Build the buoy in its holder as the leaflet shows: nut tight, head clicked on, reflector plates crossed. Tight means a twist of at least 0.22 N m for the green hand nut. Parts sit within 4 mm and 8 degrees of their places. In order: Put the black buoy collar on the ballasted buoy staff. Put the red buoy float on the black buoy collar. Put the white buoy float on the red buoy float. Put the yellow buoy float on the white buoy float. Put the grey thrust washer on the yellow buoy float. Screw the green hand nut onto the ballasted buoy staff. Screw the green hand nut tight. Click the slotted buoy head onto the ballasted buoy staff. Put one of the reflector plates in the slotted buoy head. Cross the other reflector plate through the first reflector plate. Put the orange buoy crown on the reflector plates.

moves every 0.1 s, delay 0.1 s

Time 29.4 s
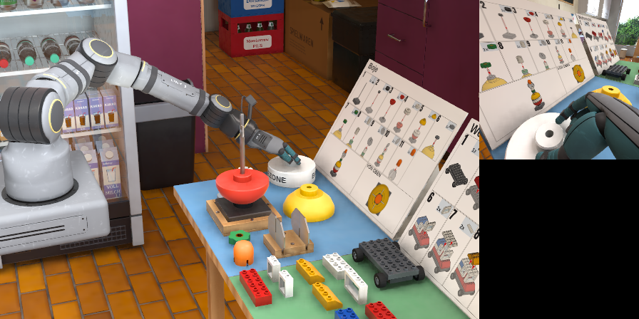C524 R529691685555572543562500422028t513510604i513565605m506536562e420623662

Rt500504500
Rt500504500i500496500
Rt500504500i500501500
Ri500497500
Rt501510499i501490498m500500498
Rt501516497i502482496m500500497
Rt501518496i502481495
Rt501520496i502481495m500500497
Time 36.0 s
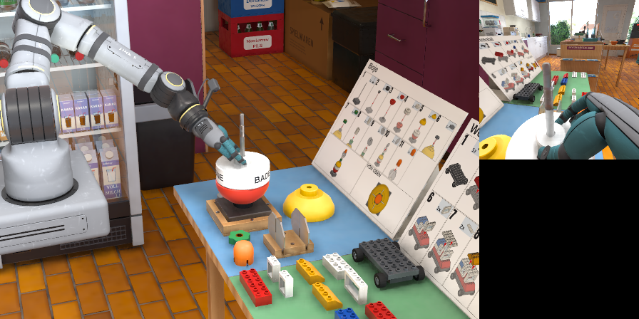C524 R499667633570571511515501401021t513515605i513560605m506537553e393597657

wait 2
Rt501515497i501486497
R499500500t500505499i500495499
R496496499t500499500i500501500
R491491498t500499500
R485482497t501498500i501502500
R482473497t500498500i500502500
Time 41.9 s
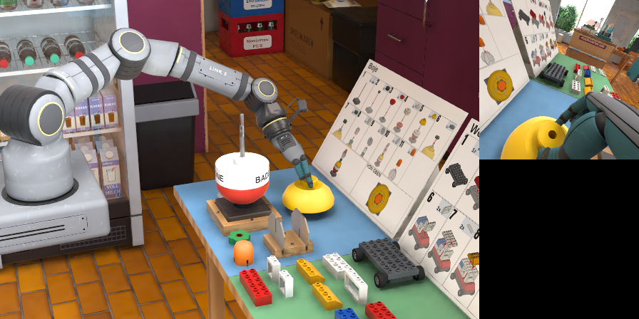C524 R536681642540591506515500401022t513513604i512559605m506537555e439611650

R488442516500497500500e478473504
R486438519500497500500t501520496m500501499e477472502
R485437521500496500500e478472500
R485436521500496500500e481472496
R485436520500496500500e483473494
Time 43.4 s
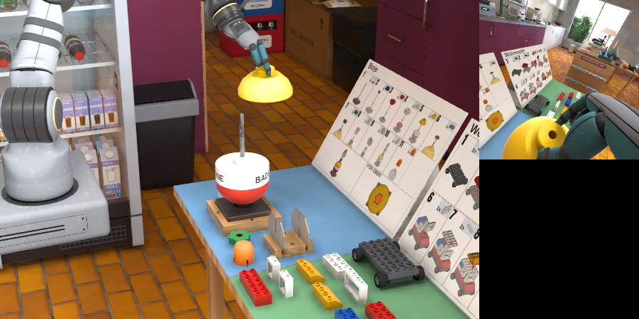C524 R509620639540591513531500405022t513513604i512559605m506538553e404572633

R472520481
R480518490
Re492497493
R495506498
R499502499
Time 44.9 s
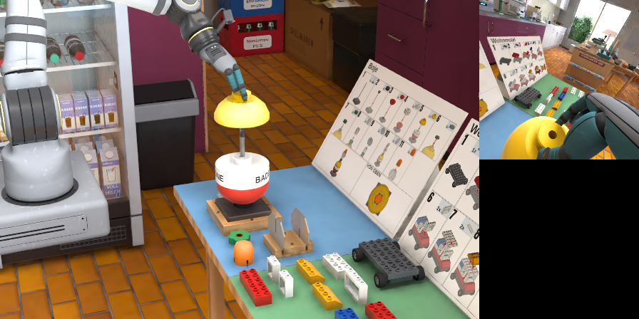C524 R500632633539591512532499405022t513513604i512559605m506538553e398571630

R501516499
R500516499
R500516500
R500517500
R500519500
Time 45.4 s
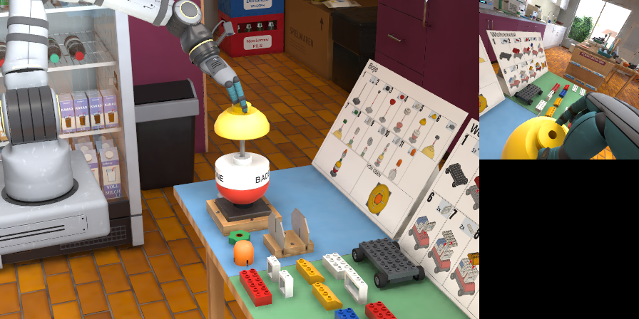C524 R500639633539591512532499405022t513513604i512559605m506538553e399573633

R500523499
R500527499
R500529500
R500527500
R500522500e505505508
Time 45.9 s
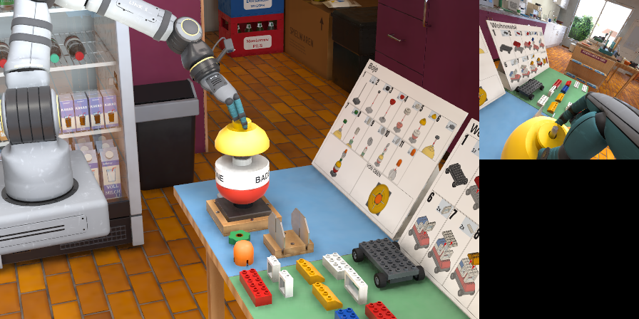C524 R500649633539591512532499405022t513513604i512559605m506538553e401576638

R501517499
R501514499
R500512499
R500511500
hold
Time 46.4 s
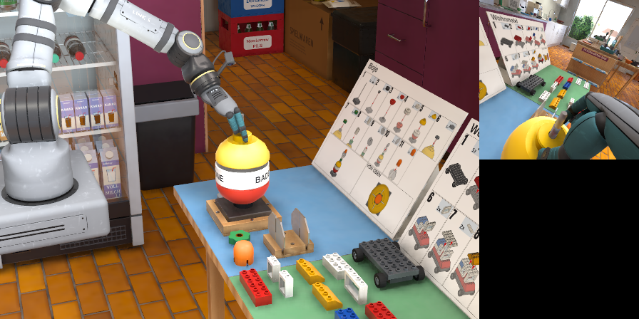C524 R500654633539591512532499405022t513513604i512559605m506538553e402577641

hold
hold
hold
Rt501519496i503483495
Rt501516498i502487498
Rt501503501i501502501m500499502
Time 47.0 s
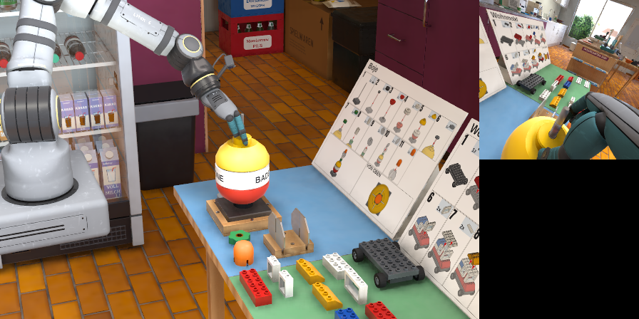C524 R500655633539591512532499405022t512513604i513560605m506538553e402578641

Rt501489501i500518501m500500505
Rt500477499i500524499m500498507
Rt500480499i500525497m500499507
Rt500486498
Rt500493498
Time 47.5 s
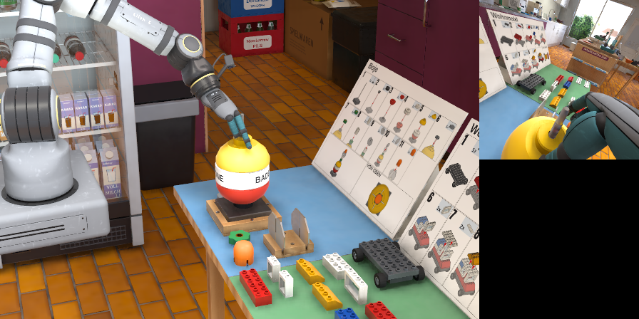C524 R500655633539591512532499405055t513493604i513587604m506536561e402578641

hold
hold
hold
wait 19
R498495499t500506501i500494501
R494489498t500510500i500488497
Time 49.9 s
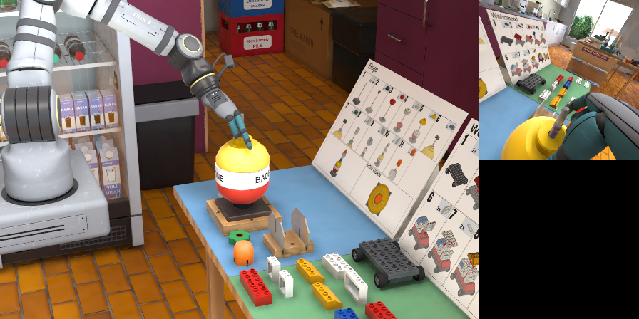C524 R500655633539591512532499405059t513490603i513588604m506536562e402578641

R487481497t500513495i500484490
R479478498500502499500t500513489i500489490
R466491504500507498500t501510497i500498501
R454508511500513497500t500499499i500501498e467506502
R448525517500518496500t500501495i500499496
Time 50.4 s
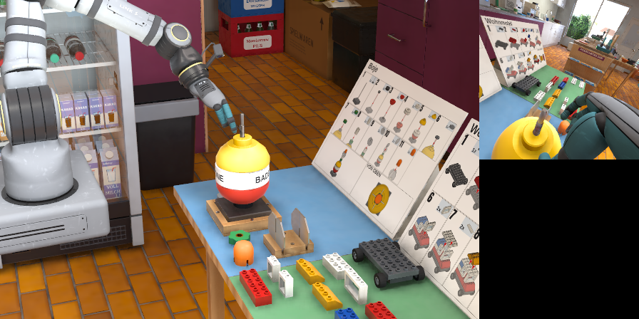C524 R491650634541590511526499404035t513507599i513574599m506536562e393575637

R449536521500520495500t500503497i501495497
R460544526500522495500t500499498i500500498
R473552531500522495500t500500501i500499500
R490556534500522496500t500504500i500495498m500500499
R504559536500521496500t500500499i499500500m499500501
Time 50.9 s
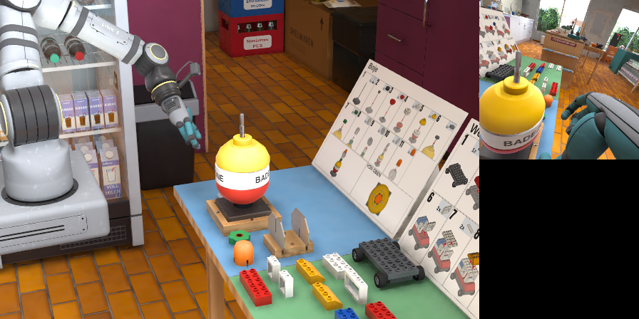C524 R476666644550587497498498400032t513507596i513569594m506536562e387589650

R513559536500520497500t500504499i500496499m500500499e531562542
R517558535501519497500t500498497i500503499m500500501
R517553532501517497500t499500500i501500499
R516546528501514497500t500503500i501497499m500500498
R513536521501511498500t500499499i500502500m500501500
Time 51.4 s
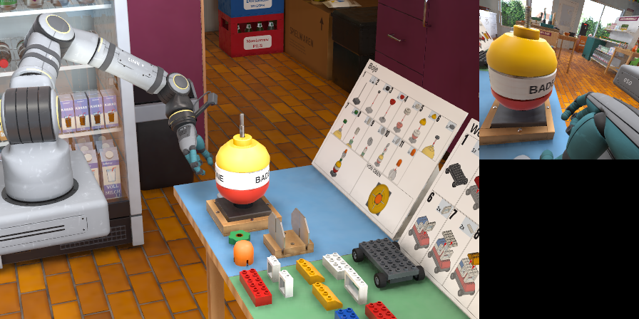C524 R482688657552584484472499404030t513509594i513568593m506536562e400612664

R510526515501508499500m500500501
R506515509
hold
R501503502
hold
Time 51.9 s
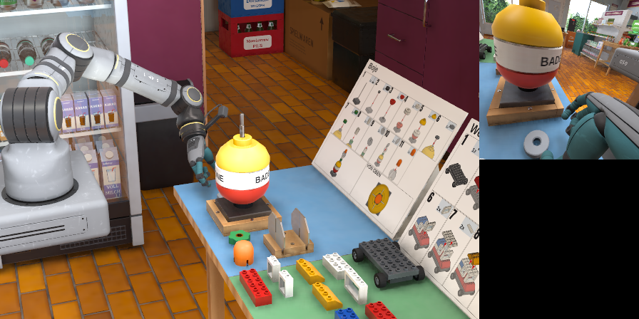C524 R484694661551584481465500406033t513508593i513571593m505536563e406620665

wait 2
R505507498t500501499i500499500
R509514497t500504499i500496500m500500499
R512518496t500502498i500498498
R512519496501500499500t500502500i500498500
R511517496t500505499i500496499m500500498
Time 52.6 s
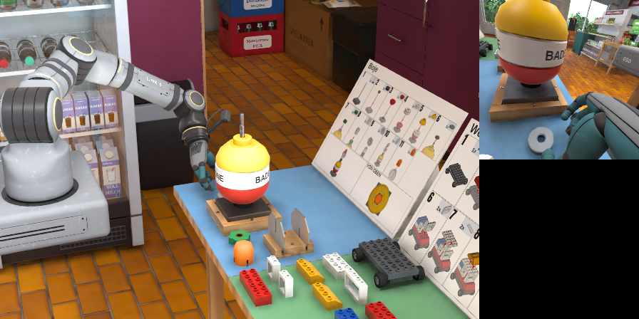C524 R487698661551584481465500406029t513510591i513568592m506536562e409623665

R509515496t500499499i500501499m500500501
R508513496m500500501
R507512497t500497500
hold
R503505499
